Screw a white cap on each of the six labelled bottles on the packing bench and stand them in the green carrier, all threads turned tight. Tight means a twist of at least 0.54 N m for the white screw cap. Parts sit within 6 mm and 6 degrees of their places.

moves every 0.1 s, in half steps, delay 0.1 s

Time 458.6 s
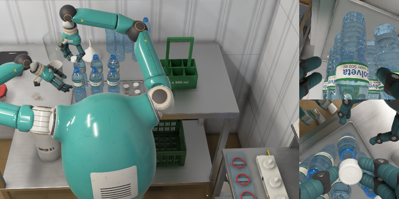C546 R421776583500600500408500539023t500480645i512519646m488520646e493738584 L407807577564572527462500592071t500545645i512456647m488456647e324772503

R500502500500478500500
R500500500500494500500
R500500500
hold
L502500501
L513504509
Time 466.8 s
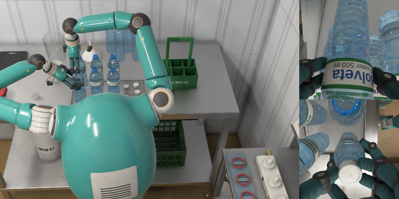C546 R422792583499600500499500400022t500480645i512518646m488519646e496722573 L420812584564572526462500592051t500534645i512466647m488466647e327780519

R499504497498588499500
R497504496500588500500
R497504496500588500500
R499502497498588499500
R498504499497586501500
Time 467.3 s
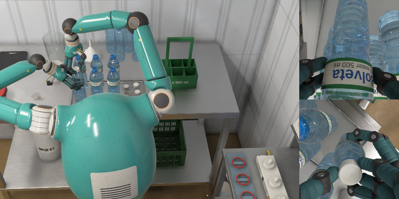C546 R423792583500600501426501433022t500480645i512518646m488519646e494716567 L420812584564572526462500592051t500534645i512466647m488466647e327780519

R496504498497584501500
R497504496500558500500
R497504496500524500500
R498504499
hold
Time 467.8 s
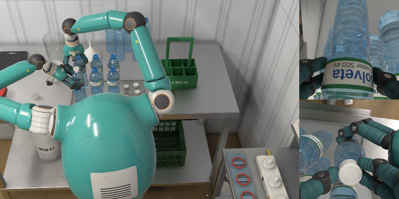C546 R423792583500600500402500479022t500480645i512518646m488519646e491713562 L420812584564572526462500592051t500534645i512466647m488466647e327780519

R500500500500500500500t500516494i500489496m500487496
Rt500507498i500495499m500495499
R496502498500496500500t500499500i500501500m500501500
Rt500498500i500502500m500502500
R498502499499496502500t500498500i500503500m500503500
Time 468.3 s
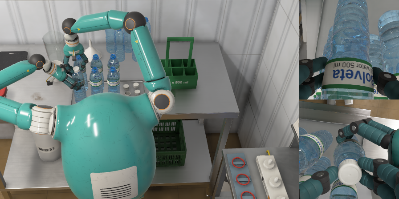C546 R422792583500600500402500478025t500478645i512519646m488520646e491713562 L420812585564572526462500592051t500534645i512466647m488466647e327780519

R498500499499462502500t500497500i500504500m500504500
R500500500500420500500t500497500
R502500501500398500500
R499500502502392501500
R499500502502390501500i500501500
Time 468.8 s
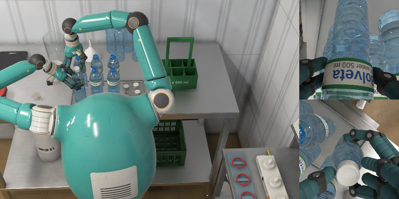C546 R422792583500600500432500427033t500474645i512523646m488524646e493716567 L420812585564572526462500592051t500534645i512466647m488466647e327780519

R500500500500392500500i500502500
R500500500500392500500i500502500m500501500
R502500501502392501500
R502500501502392501500t500499500i500501500m500501500e505522521
R500502500501392498500i500501500m500501500
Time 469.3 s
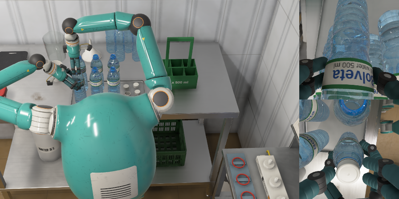C546 R422792583500600500528500404035t500474645i512525646m488525646e496724575 L420812585564572526462500592051t500534645i512466647m488466647e327780519

R498502499501390498500
R500502500500394500500
R502500501500428500500
R502500501500472500500
hold
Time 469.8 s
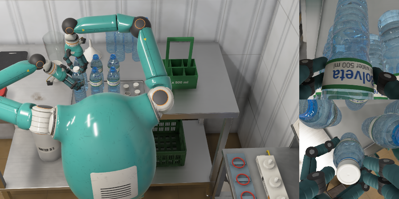C546 R422792583501600501590500456036t500473645i512526646m488526646e497731580 L420812585564572526462500592051t500534645i512466647m488466647e328780519

hold
R498502499t500506500i500494500m500494500 Lt500481495i500516496m500514497
R496502498500500500500t500511500i500488500m500489500 Lt500468489i500526493m500524494
Rt500503500i500499500m500499500 Lt500458481i500534488m500533489
R499500497t500509497i500494498m500495498 Li500535488
